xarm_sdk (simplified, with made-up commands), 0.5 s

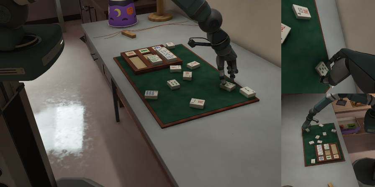R 736 105 916, 8 -42 -91, 68 69 -26, 26, tips 15 19 124, 15 75 125, 7 43 74. Base. Camera 489 -762 1412, -7 84 -53, 100 5 -6
arm.set_servo_cartesian([736.5, 105.1, 916.2, -164.1, 19.6, 140.8])
arm.set_gripper_position(228)
arm.move_thumb(15.2, 18.5, 124.4)
arm.move_index(15.0, 75.0, 125.3)
arm.move_middle(6.6, 43.5, 74.2)
base.move(0.0, 0.0, 0.0)

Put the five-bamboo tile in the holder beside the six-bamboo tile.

arm.set_servo_cartesian([736.9, 105.3, 897.9, -164.2, 19.6, 140.8])
arm.set_gripper_position(137)
arm.move_thumb(15.3, 25.8, 124.4)
arm.move_index(15.0, 66.5, 125.3)
arm.move_middle(6.6, 43.6, 73.6)
base.move(0.2, 0.0, 0.0)
